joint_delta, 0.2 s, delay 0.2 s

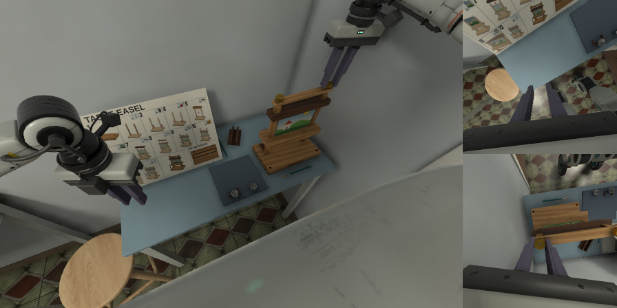R joints 103 61 -95 58 -88 98 -166, 509 -538 1036, 0 0 -100, 29 96 0, 25. L joints 75 37 -78 113 -100 97 52, 401 129 927, 0 0 -100, -38 -92 0, 30. Torso joints 392. Base. Head -23 53. Camera 139 -29 1353, 56 -24 -80, -39 -92 0

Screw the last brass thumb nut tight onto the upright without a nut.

R495500509501494502898475 B500500500
